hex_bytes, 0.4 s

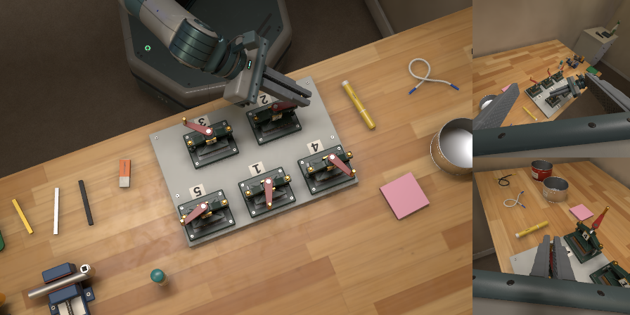R 114 1129 448, 79 59 -17, -21 0 -98, 7. L 336 742 638, -49 45 -75, -85 -41 31, 128. Camera 2064, -1 96 28, 100 2 0

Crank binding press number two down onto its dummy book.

6A3AB561E800800800FFF80580880F800800800000
